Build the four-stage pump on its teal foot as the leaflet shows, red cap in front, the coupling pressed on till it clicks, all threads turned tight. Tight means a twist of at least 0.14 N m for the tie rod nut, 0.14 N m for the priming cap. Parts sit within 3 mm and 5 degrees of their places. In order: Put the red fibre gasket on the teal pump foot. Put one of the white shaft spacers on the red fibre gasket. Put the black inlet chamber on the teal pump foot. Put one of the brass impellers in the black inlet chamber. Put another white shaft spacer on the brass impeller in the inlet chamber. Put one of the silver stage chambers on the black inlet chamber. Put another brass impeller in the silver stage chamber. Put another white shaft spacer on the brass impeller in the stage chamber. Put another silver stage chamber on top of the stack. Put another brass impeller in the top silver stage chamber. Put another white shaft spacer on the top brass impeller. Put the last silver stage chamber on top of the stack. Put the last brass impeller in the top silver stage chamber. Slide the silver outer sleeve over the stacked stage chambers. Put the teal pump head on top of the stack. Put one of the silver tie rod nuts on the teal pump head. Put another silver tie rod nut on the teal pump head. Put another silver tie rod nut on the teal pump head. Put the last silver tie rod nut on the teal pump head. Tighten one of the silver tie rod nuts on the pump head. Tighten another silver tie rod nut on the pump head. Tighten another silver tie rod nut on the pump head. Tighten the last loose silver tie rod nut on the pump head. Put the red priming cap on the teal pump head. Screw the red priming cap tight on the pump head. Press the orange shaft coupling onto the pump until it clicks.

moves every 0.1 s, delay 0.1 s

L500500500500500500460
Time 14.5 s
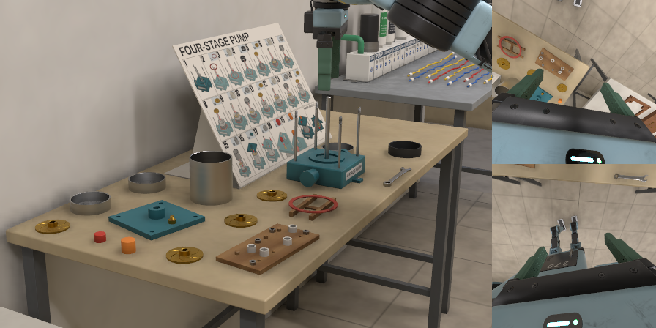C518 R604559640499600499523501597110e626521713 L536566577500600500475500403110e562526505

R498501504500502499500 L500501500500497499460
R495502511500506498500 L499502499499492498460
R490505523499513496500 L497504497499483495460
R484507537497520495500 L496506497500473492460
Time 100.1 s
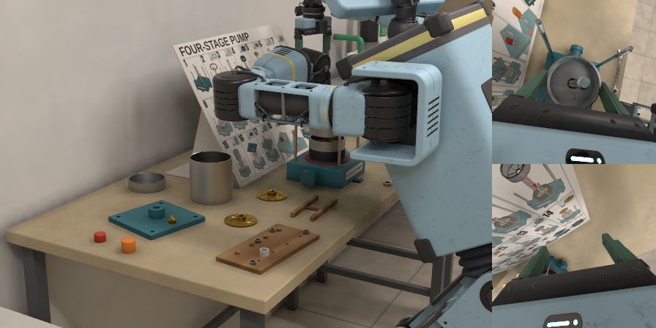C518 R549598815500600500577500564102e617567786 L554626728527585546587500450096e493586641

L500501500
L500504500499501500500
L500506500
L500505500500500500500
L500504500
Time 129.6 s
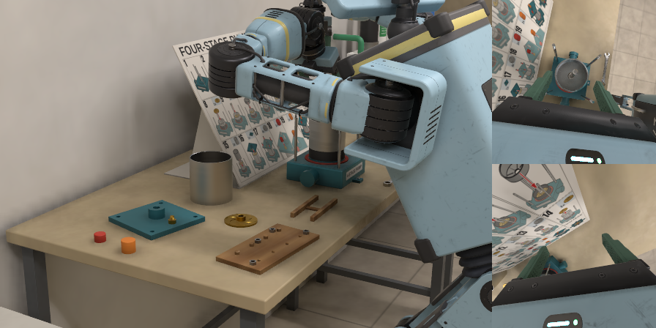C518 R549598815500600500577500564102e617567786 L549601721529583547585500447079e491571634

L467525453502503498500e478525442
L466526452501503498500e483524438
L466527453501503498500e489526436
L467527453502504498500e496526436
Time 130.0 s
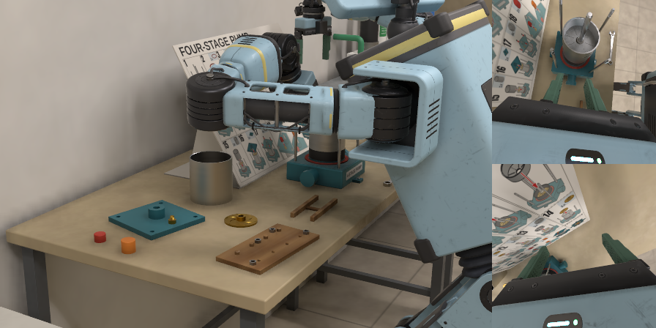C518 R549598815500600500577500564102e617567786 L534612700534581549582500443034e482582609

L466526452502504499500
L466526452501503499500
L466526453501503498500
L467526453502504498500
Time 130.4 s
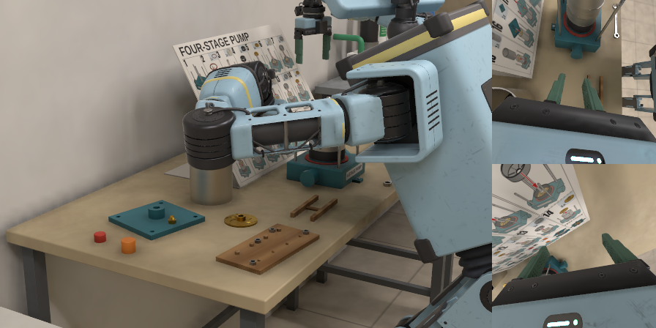C518 R549598815500600500577500564102e617567786 L519624679538578549579500439034e482593580

L466526452502504498500
L466526452501503498500e522502453
L469526456501503499500e520499463
L474526463501503499500e517500472
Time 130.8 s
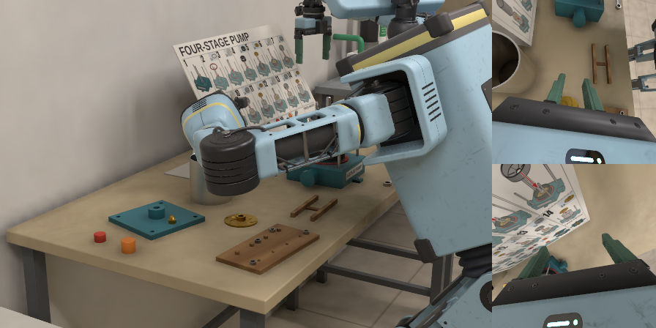C518 R549598815500600500577500564102e617567786 L505634660543576550577499436034e492597556

L482524474501502499500
L490521487
L497515496
hold
